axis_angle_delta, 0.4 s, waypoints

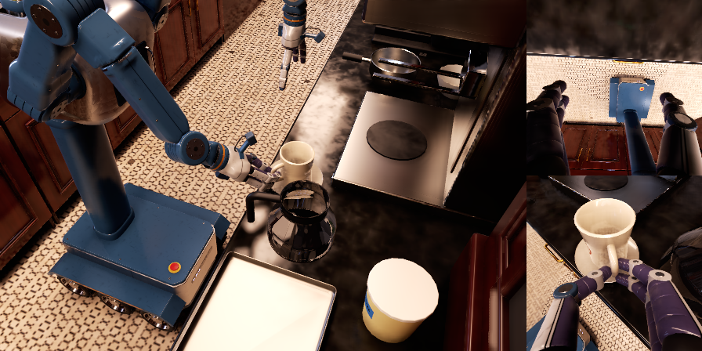R 616 -123 65, 58 53 -62, 69 -72 4, 4, tips 0 -12 145, 12 10 147, -12 9 146. L 546 225 126, 0 0 -100, 0 -100 0, 126, tips 0 75 145, 12 -74 147, -12 -74 147. Camera 850 -777 785, -25 65 -72, 93 37 1

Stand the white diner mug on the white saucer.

right position: 0.0 0.0 0.0; rotation: 0.69 -0.72 -0.08 0.7; gripper: 6.7; thumb: 0.0 -3.7 0.1; index: 0.0 3.6 -0.1; middle: 0.0 3.7 0.0
left position: 0.0 0.1 0.0; rotation: 0.02 -1.00 0.00 0.1
